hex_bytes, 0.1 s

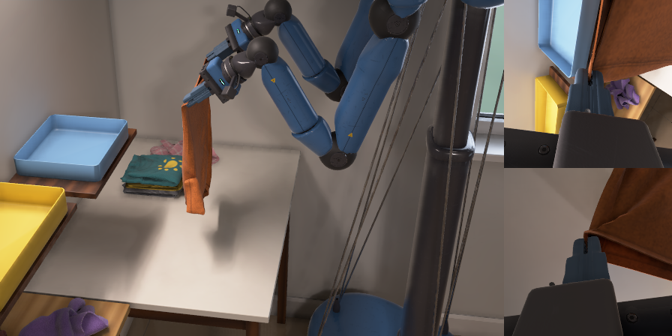R -106 748 1849, -80 60 1, 26 37 -89, 2. L -149 749 1582, -79 60 12, 60 80 -9, 3. Base. Camera 1232, 0 51 86, 100 0 0

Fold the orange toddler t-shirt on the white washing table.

800800800800800800FE5800800800800800800FD0808800822
